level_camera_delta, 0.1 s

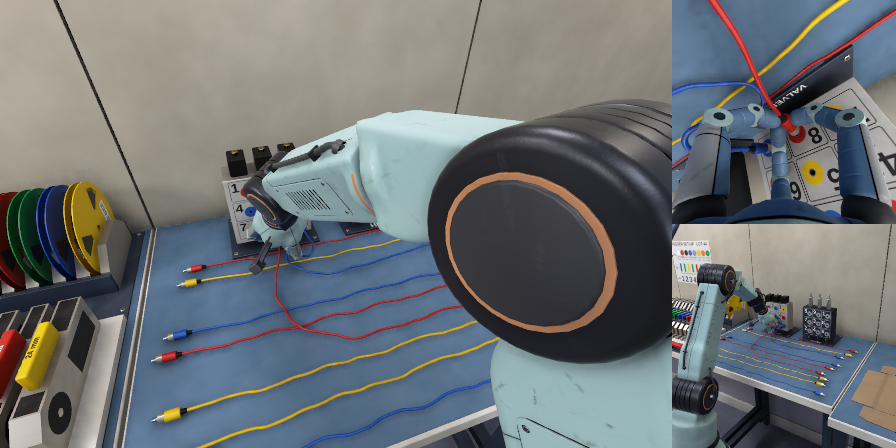R -115 444 522, -16 82 55, -61 -52 60, 9, tips 0 -13 132, 13 9 135, -10 -2 131. Base. Head -18 38. Camera 488, 0 62 79, 100 0 0

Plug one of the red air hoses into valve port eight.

R502493502508492498491t500506497i489492492m508503496 B500500500
